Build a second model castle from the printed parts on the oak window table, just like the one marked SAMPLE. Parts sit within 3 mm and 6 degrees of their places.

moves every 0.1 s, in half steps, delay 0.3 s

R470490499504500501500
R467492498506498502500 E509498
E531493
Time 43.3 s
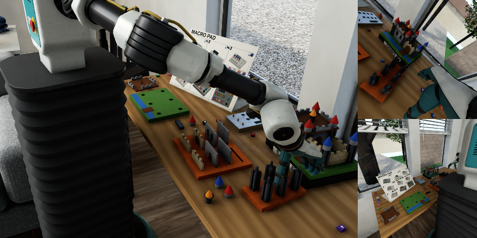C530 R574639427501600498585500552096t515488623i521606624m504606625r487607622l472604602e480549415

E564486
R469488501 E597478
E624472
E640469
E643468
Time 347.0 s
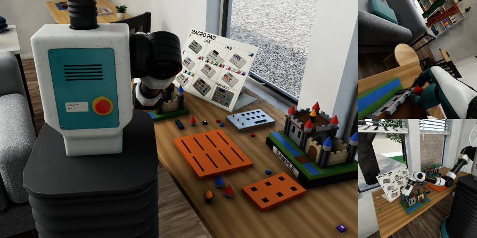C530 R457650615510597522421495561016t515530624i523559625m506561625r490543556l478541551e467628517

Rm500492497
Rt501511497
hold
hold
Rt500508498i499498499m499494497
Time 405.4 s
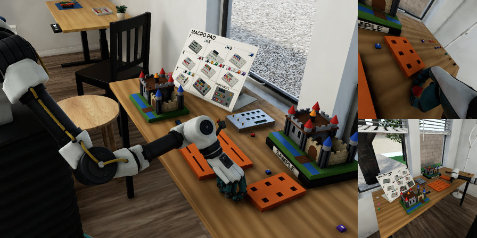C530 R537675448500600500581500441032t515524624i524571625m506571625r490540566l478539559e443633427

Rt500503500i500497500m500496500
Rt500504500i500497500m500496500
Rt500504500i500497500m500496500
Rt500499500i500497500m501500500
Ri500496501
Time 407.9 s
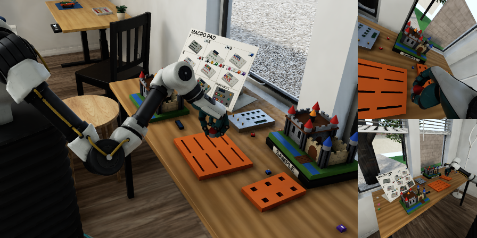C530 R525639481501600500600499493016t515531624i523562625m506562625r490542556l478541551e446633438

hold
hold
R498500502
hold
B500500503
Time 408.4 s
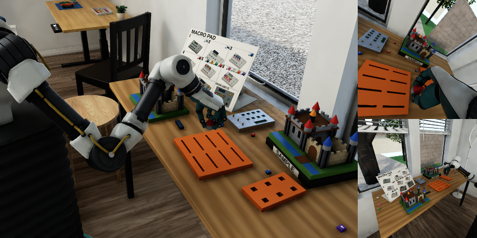C530 R524636485501600500600499499016t515531624i523562625m506562625r490543556l478541551e447633441

B500500513
B500500528
B500500542
B500500554
B500501564
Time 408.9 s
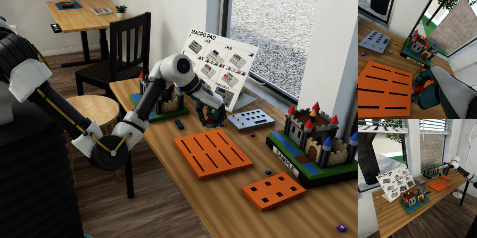C530 R524636489500600501600500502016t515531624i523562625m506562625r490543556l478541551e447633443

B501501570
B502500575
B503499574
B502499570
B502499563
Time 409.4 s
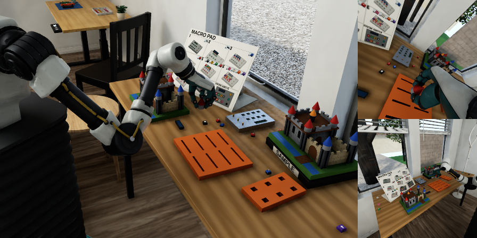C530 R517637525500600501597500523016t515531624i523562625m506562625r490543556l478541551e451634462

B501500553
B501500539
B500500526
Rt499510497i500496499
hold
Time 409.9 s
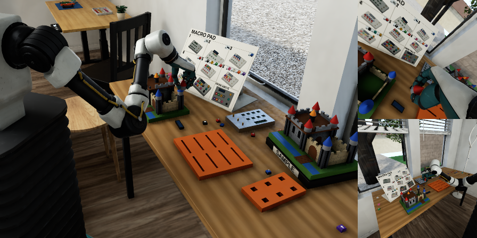C530 R502636561500600501589500545016t515531624i523562625m506562625r490543556l478541551e453634486

hold
hold
hold
hold
R480498510500492500500
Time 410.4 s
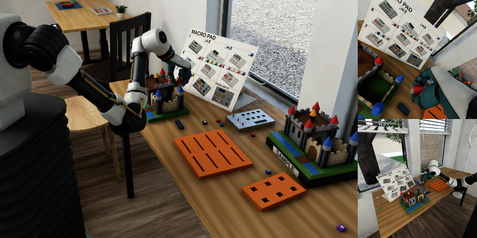C530 R500636565500600501588500548016t515531624i524562625m506562625r490543556l478541551e452634491

R465498524500482497500
R448498541498474496500
R438500551498468496500
R431500556498464496500
R431500556498464493500
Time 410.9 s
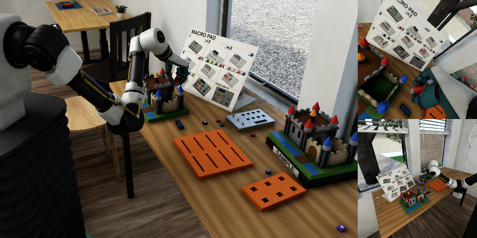C530 R496636568501600501584499554016t515531624i524562625m506562625r490543556l478541551e450635493

R432500555498464493500
R432502555498462496500
R439502549498464496500
R445506544499466494500
R454522536499472494500
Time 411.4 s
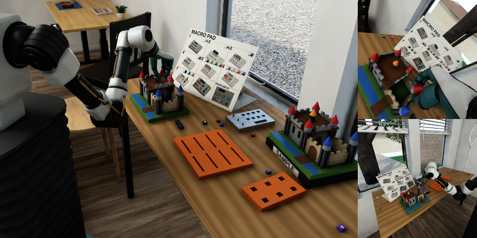C530 R480636582505600499563497577016t515531624i524562625m506562625r490543556l478541551e434639507

R460538530500482497500
R473546520500490500500
R484544508500496500500
R492528501
hold
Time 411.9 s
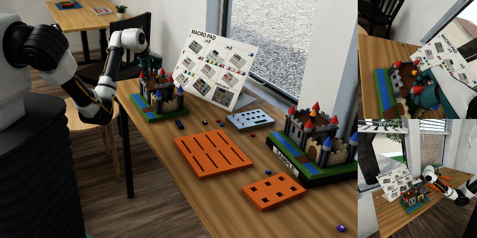C530 R469641592508600499544497590016t515531624i524562625m506562625r490543556l478541551e422640513

hold
Rt501510497i499496499
hold
hold
hold
R496500502
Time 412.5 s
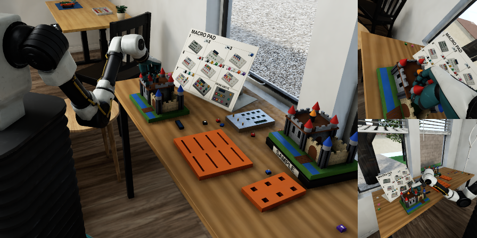C530 R468645592508600499543497590016t515531624i524562625m506562625r490543556l478541551e420641511

R495500504
hold
hold
hold
R494502498
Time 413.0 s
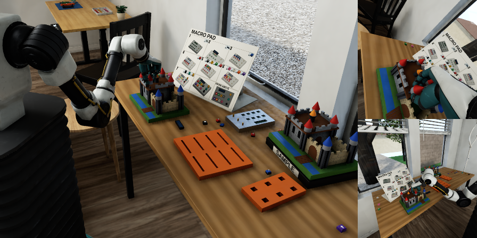C530 R468645593508600500543497590016t515531624i524562625m506562625r490543556l478541551e420641512

R496506499501500498500
R496510499502500497500
R496512499
R494512501
R494512501
R494512501
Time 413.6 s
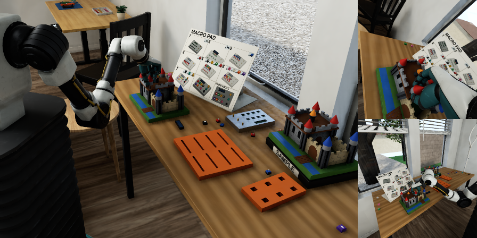C530 R468647593509600500543496590016t515531624i524562625m506562625r490543556l478541551e419642511

R493512500
R493512500
R496514499
R497512500
R496510499
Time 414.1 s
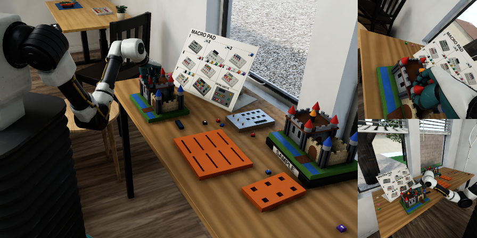C530 R468649593509600501543496590016t515532624i524562625m506562625r490543556l478541551e419642510

R494508501
R494508501
R497500498500500500500
R496500499
hold
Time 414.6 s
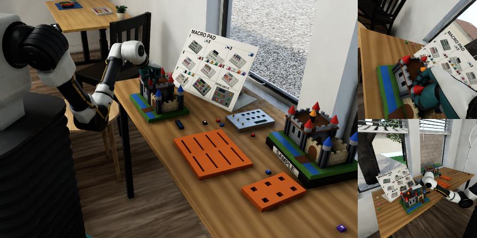C530 R468651593509600501543496590016t515532624i524562625m506562625r490543556l478541551e419643508

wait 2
R496500499
R494500501t500508499
R493500502498498499500t500503499i499498499m500497499
Rt500499500i500501500m500501500
Rt500498499i500503500m500503500
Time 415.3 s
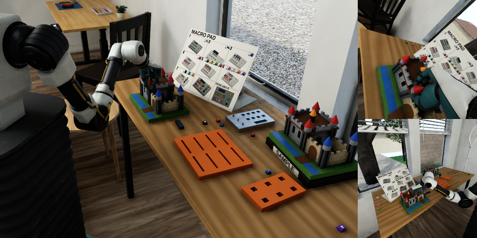C530 R468651593508600501543496590016t515532624i524562625m506562625r490543556l478541551e419643508

Rt500496500i500505500m500505500
Rt500491500i500510500m500510500r500499504l500500502
Rt500493500i500507500m500508500l500499503
Rt500495500r500498507l501497504
R496498499i500501500l501498505
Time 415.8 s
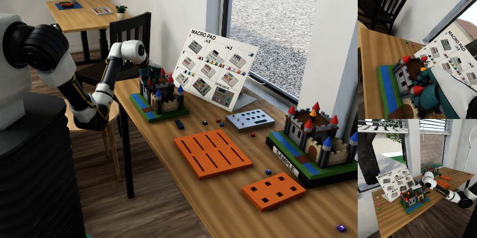C530 R468651593509600500543496590022t515528624i524565625m506565625r490543556l478541551e419643509

R496480499r500501503l500500503
R494456501r500500502l500501503
R492436501r500500502l500500502
R489428502
R477424508r500499501
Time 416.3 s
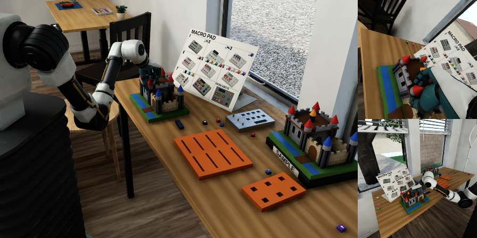C530 R468650593508600500543496590037t515521624i524572625m506573625r490541563l478539557e419642509

R462422514l501500501
R450420518
R444422518
R450434518
R459448515
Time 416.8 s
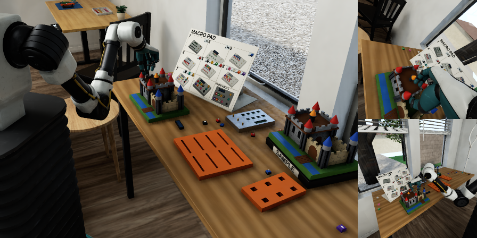C530 R465631594508600500543496590037t515521624i524572625m506573625r490540566l478539559e417636520

R474470508
hold
R494500501
hold
hold
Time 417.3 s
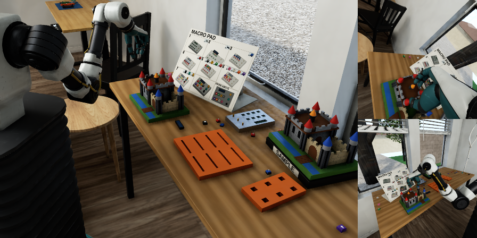C530 R455616598509600500543496590037t515521624i524572625m506573625r490540566l479539560e408627532

hold
hold
hold
hold
hold
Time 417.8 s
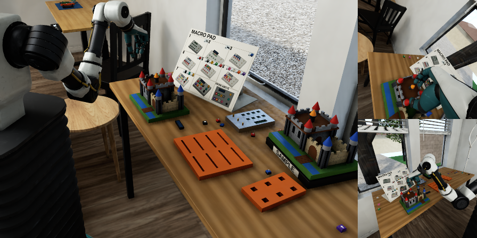C530 R455616598508600500543496590037t515521624i524572625m506573625r490540566l479539560e408627533

hold
hold
hold
hold
hold
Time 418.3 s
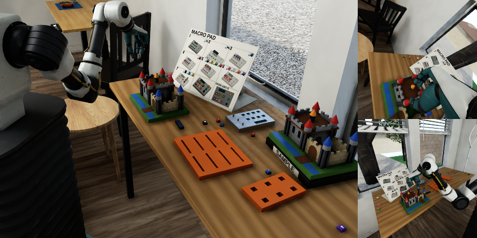C530 R455616598508600500543496590037t515521624i524572625m506573625r490540566l479539560e408627533

done
